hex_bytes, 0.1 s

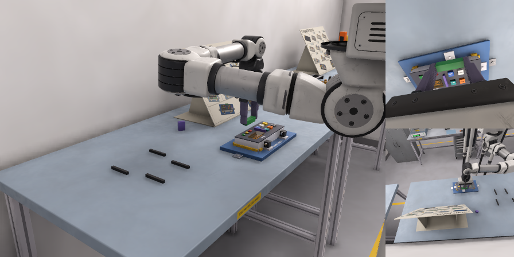R 180 347 1078, 1 100 1, 61 -1 79, 57. Base. Camera 416, 0 34 94, 100 0 0

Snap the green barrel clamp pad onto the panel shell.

7FB7FD865800800800933800800800
